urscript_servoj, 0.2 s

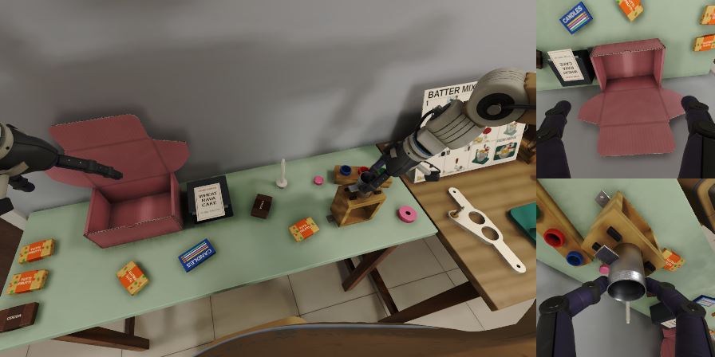R joints 93 68 -115 105 -46 -1 -8, 398 -367 175, 26 27 -93, -69 73 2, 36, tips 0 -26 145, 0 27 146. L joints 118 38 -110 115 -72 0 72, 438 249 333, 34 -3 -94, 8 100 0, 126, tips 0 75 146, 0 -74 147. Torso joints 649. Base. Camera 88 -21 691, 59 -16 -80, -26 -97 0
servoj([1.6219, 1.1831, -2.0065, 1.8406, -0.8108, -0.0196, -0.1350]) # right
rq_move(183) # right
set_thumb([0.000, -0.026, 0.145]) # right
set_index([0.000, 0.027, 0.146]) # right
servoj([2.0658, 0.6549, -1.9247, 2.0097, -1.2562, 0.0005, 1.2587]) # left
rq_move(0) # left
set_thumb([0.000, 0.075, 0.146]) # left
set_index([0.000, -0.074, 0.147]) # left
set_torso([0.649])
set_base([0.000, 0.000, 0.0000])

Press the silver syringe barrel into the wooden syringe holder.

servoj([1.5819, 1.1710, -2.0124, 1.8184, -0.7696, -0.0325, -0.1509]) # right
rq_move(213) # right
set_thumb([0.000, 0.008, 0.128]) # right
set_index([0.000, -0.022, 0.117]) # right
servoj([2.0652, 0.6538, -1.9249, 2.0080, -1.2560, 0.0008, 1.2580]) # left
set_base([0.000, 0.000, -0.0001])
